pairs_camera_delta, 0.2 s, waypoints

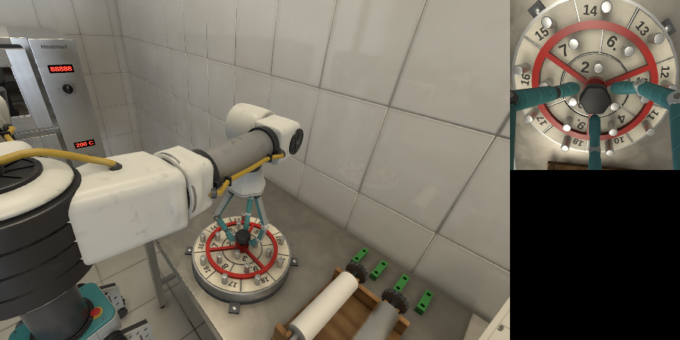R -30 165 620, -7 86 51, 95 -10 30, 45, tips 0 -29 199, 25 15 199, -25 14 200. Base. Camera 543, 7 -86 -51

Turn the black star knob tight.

position x=+0 y=-1 z=+1 rotation rx=+0.5 ry=-0.7 rz=-0.6 grip=+1 thumb thumb_x=+0 thumb_y=+1 thumb_z=+0 index index_x=+0 index_y=+0 index_z=+0 middle middle_x=-1 middle_y=+0 middle_z=+0 | base forward=+0 left=+0 turn_left=+0.0
